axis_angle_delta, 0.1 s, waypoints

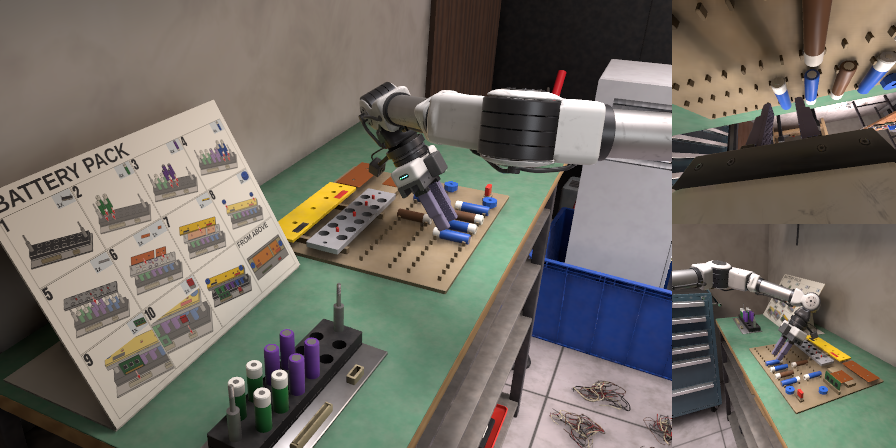R 700 -104 48, -56 6 -83, -10 -100 0, 31. Base. Camera 503 918 557, 33 -83 -45, -93 -37 0

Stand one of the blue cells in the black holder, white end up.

position: 0.1 0.0 -0.5
base: 0.0 0.0 0.0
